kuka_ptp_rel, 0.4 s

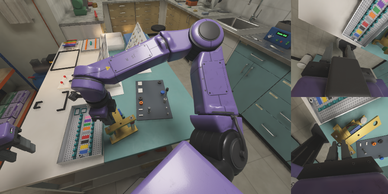R joints 130 36 66 119 91 93 -6, 389 -88 186, 0 -1 -100, 78 -62 0, 16. L joints 141 43 49 111 -30 -93 70, 454 187 201, 0 0 -100, -16 -99 0, 42. Torso joints 737. Base. Head -40 49. Camera 110 -49 600, 51 -42 -75, -64 -77 0

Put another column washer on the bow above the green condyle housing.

R: PTP_REL {A1 -0.28, A2 -1.47, A3 0.73, A4 -0.76, A5 0.40, A6 -0.01, A7 0.79}
R: GRIP(13.4)
L: PTP_REL {A1 -0.01, A2 0.13, A3 -0.04, A4 0.02, A5 -0.05, A6 -0.01, A7 -0.08}
